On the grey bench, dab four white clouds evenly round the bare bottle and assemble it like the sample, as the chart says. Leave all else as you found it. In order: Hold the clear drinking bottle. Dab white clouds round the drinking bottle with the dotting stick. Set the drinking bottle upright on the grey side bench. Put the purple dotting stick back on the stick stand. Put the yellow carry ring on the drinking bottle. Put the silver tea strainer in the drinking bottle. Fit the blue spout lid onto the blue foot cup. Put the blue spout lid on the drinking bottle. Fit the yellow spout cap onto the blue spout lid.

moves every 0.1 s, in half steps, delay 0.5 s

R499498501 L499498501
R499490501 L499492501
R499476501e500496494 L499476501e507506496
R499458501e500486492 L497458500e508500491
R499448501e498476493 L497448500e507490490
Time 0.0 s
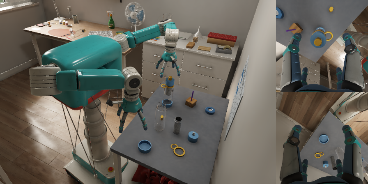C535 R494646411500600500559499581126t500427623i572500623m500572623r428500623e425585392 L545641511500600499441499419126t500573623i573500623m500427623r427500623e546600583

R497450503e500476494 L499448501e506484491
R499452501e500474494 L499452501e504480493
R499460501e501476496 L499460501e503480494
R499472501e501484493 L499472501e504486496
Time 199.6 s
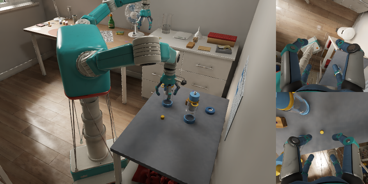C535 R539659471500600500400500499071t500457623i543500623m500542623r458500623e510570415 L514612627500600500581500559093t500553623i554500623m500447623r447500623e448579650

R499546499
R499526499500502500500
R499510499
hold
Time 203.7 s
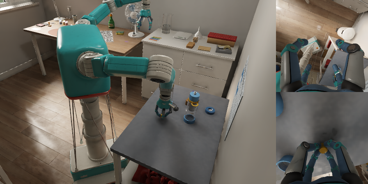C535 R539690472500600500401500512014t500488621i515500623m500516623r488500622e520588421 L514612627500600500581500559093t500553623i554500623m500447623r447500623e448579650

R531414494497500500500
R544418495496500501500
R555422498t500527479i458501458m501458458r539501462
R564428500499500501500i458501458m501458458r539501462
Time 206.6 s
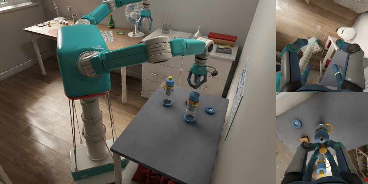C535 R576639470503600497401503512014t500488621i515500623m500516623r488500622e518573427 L514612627500600500581500559093t500553623i554500623m500447623r447500623e448579650

R497508500501500493500t501526481i458502456m502457457r538503465
R499506499t501526481i458502456m502457457r538503465
R501502499t501526481i458502456m502457456r538503465
R506500500500500503500t501526481i458502456m502457456r538503465
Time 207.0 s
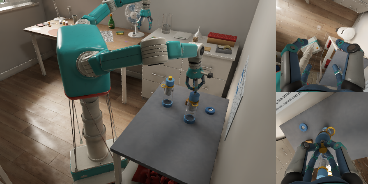C535 R576643469522598499403522513014t500488621i515500623m500516623r488500622e514572421 L514612627500600500581500559093t500553623i554500623m500447623r447500623e448579650

R507500501499500513500t501526481i458502456m502457456r538503465
R506500500496500524500t501526481i458502455m502457456r538503465
R506500500495500531500t501526481i458502455m502457456r538503465
R504502501496500533500t501525481i458502455m502457456r538503465
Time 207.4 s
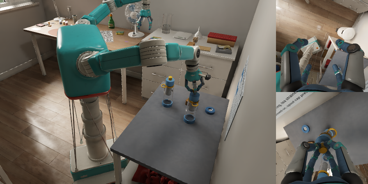C535 R577645468526596500404526513014t500488621i515500623m500516623r488500622e514572420 L514612627500600500581500559093t500553623i554500623m500447623r447500623e448579650

R503502500498500525500t501525481i458503455m502457456r538503465
R500502500499500516500t501525482i458503455m502457456r538503465
R499500499499500507500t501525482i458503455m502457456r537503465
R497498500t501525482i458503455m502457456r537503466
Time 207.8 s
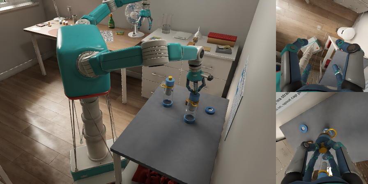C535 R578645469514599498402514513014t500488621i515500623m500516623r488500622e518575426 L514612627500600500581500559093t500553623i554500623m500447623r447500623e448579650

Rt501525482i458503455m502457456r537503466
Rt501525482i458503455m502457456r537503466
R499498499t501525482i458503455m502457456r537503466
R499502499t501525483i458503455m502457456r537503466
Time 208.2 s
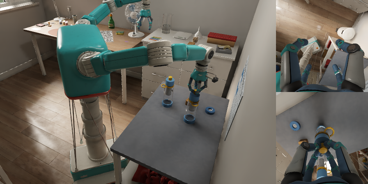C535 R578647469497600496401498512014t500488621i515500623m500516623r488500622e521578431 L514612627500600500581500559093t500553623i554500623m500447623r447500623e448579650

R499508499t501525483i458503455m502457456r537503466
R499512499t501525482i458503455m502457455r537504466
R497514500t501525482i458503455m502457455r537504466
R497518500t501525482i458503455m502457456r537504467
R499524499t501525482i458503455m502458456r537504467
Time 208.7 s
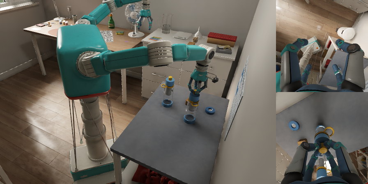C535 R578647469497600496401498512014t500488621i515500623m500516623r488500622e521578431 L514612627500600500581500559093t500553623i554500623m500447623r447500623e448579650

Rt501525482i458503455m502458456r537504467
Rt500529476i458500460m500458460r539500461
R500512500500500503500
R499502499
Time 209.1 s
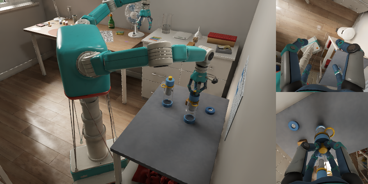C535 R578648469498600496401498513014t500488621i515500623m500515622r488500622e522579431 L514612627500600500581500559093t500553623i554500623m500447623r447500623e448579650

R499494499
R499486499
R500482500
R499482501
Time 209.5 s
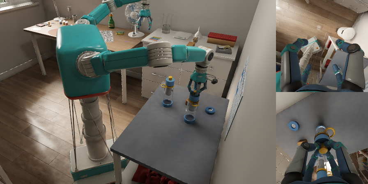C535 R578648469498600496401498513013t500488621i515500623m500516622r488500621e522579431 L514612627500600500581500559093t500553623i554500623m500447623r447500623e448579650

hold
R497492500
hold
hold
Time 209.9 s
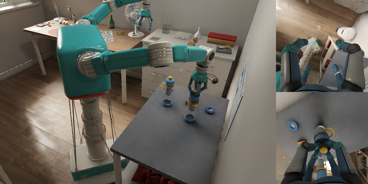C535 R578647469497600496401497513014t500489621i515500623m500516623r488500621e521578431 L514612627500600500581500559093t500553623i554500623m500447623r447500623e448579650

hold
hold
hold
R499500499
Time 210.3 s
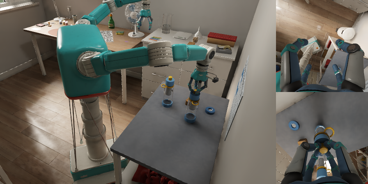C535 R578646469497600496401497513014t500489621i515500623m500516623r488500621e521578431 L514612627500600500581500559093t500553623i554500623m500447623r447500623e448579650

R497506500
R497508500
R497506500
R499498499
hold
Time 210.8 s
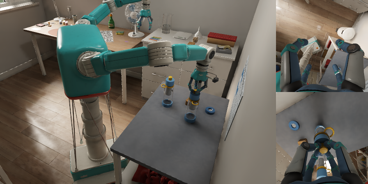C535 R578646469497600496401497513014t500489621i515500623m500516623r488500621e521578431 L514612627500600500581500559093t500553623i554500623m500447623r447500623e448579650

hold
R497498500
R497500500t500522484i464500471m500464471r532500473
Rt500508496i485500493m500485493r513500493
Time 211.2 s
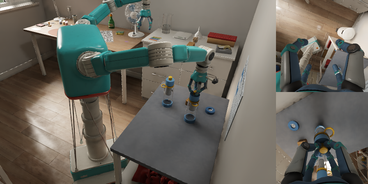C535 R578648469497600496401497512014t500489621i515500623m500516623r488500621e522579431 L514612627500600500581500559093t500553623i554500623m500447623r447500623e448579650

Rt500499500i501500500m500501500r499500500
Rt500498500i502500500m500502500r499500500
R497500497t500498500i503500500m500502500r498500500
Rt500497500i503500500m500503500r498500500
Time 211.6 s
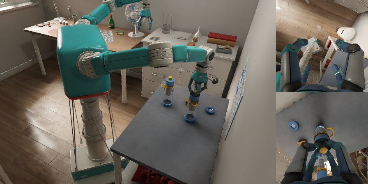C535 R578648469497600496401497512014t500488621i516500623m500516623r488500621e522579431 L514612627500600500581500559093t500553623i554500623m500447623r447500623e448579650

Rt500486501i512500500m500512500r486500500
Rt500477501i519500500m500519500r474500500
Rt500473501i525500500m500525500r465500499
Rt500476501i524500500m500524500r471500500
Rt500485500r484500500
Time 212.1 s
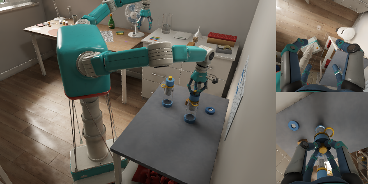C535 R578648469497600496401497512020t500485622i519500623m500519623r485500622e522579431 L514612627500600500581500559093t500553623i554500623m500447623r447500623e448579650

Rr495500500
hold
hold
hold
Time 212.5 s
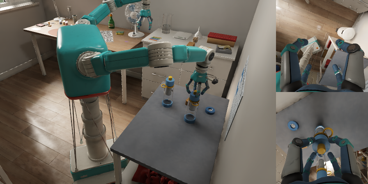C535 R578648469497600496401497513073t500456624i543500624m500543624r453500623e522579431 L514612627500600500581500559093t500553623i554500623m500447623r447500623e448579650

hold
R497494500
R497486500
R497472500e494486500
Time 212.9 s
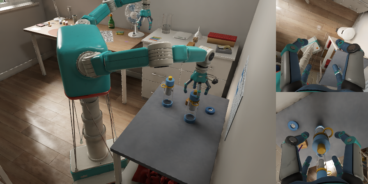C535 R578648469497600496401497513089t500449623i551500624m500552623r448500623e522579431 L514612627500600500581500559093t500553623i554500623m500447623r447500623e448579650

R489458497e489476495
R473446496501500499500e480468481
R448442494503500497500e467462459
R425440491
R412442490503500497500
R411446491504500499500
